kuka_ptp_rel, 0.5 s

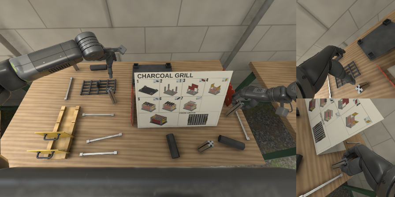R joints 72 86 -102 94 125 -36 -64, 373 -443 895, 0 0 -100, 69 72 0, 19, tips 15 28 124, 24 62 125, 7 62 125, -10 40 61, -21 40 55. L joints 72 44 -81 101 45 -70 63, 537 177 985, 0 0 -100, -100 0 0, 96, tips 15 12 123, 21 -106 124, 4 -106 125, -13 -107 122, -28 -104 102. Torso joints 379. Base. Head 0 58. Camera 61 -2 1457, 53 0 -85, 0 -100 0

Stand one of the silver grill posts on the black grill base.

R: PTP_REL {A1 5.71, A2 -0.09, A3 6.66, A4 -5.68, A5 -3.50, A6 -11.61, A7 7.25}
R: GRIP(4.1)
R: SET_index({index_x -0.5, index_y 1.0, index_z 0.8})
R: SET_ring({ring_x 0.1, ring_y 0.4, ring_z -2.5})
R: SET_little({little_x -0.7, little_y 1.0, little_z -2.3})
L: PTP_REL {A1 -0.02, A2 0.03, A3 0.01, A4 -0.03, A5 0.02, A6 0.05, A7 -0.03}
